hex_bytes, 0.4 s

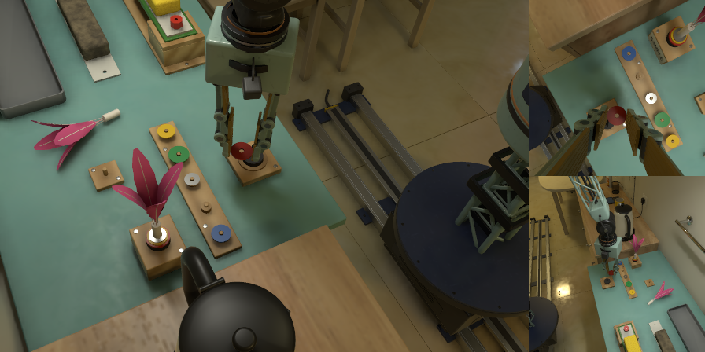R 21 733 592, -2 100 -2, -99 -2 13, 37. Base. Camera 829, 6 81 58, 100 -8 0

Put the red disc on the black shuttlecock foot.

6C274F864800800800D00800800800
